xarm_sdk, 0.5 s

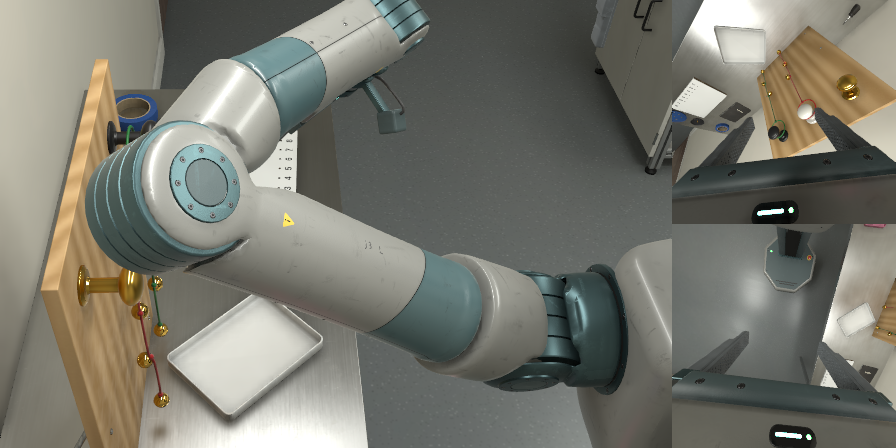R 443 10 660, 0 0 -100, 0 100 0, 128. L 332 528 566, 18 56 -81, -83 53 18, 113. Camera -453 507 1221, 71 -8 -70, -7 -100 5
right.set_servo_cartesian([442.5, 10.0, 660.5, -179.9, -0.1, 180.0])
right.set_gripper_position(850)
left.set_servo_cartesian([331.6, 528.1, 566.0, 167.4, 34.2, -129.6])
left.set_gripper_position(750)

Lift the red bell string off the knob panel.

right.set_servo_cartesian([442.4, 9.8, 660.5, -180.0, -0.1, 179.9])
left.set_servo_cartesian([336.9, 587.5, 522.2, 173.4, 49.0, -104.9])
left.set_gripper_position(724)
